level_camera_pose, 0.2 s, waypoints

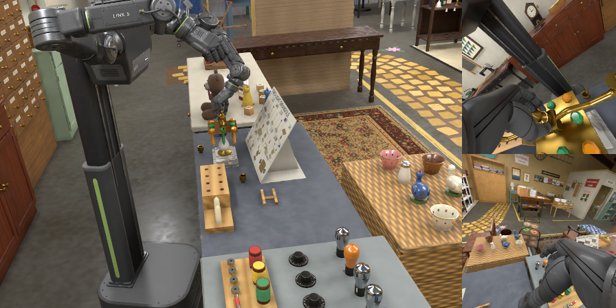R -55 338 1226, 28 88 39, 81 0 -58, 53, tips 12 -5 104, 12 84 105, 5 37 62, -8 34 55, -18 33 50. L -92 739 1808, 1 100 -1, 93 0 36, 18, tips 15 -23 104, 21 -53 105, 5 -54 105, -8 -36 47, -18 -35 43. Base. Camera 961, -3 46 89, 100 7 0
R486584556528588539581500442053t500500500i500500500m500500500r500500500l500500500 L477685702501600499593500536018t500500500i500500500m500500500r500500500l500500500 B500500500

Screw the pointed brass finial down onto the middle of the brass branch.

R486584556528587540581500442053i499499500m500500499l500500499 L477685702500600500595500469003t499477492i498510497m500510496r500501501
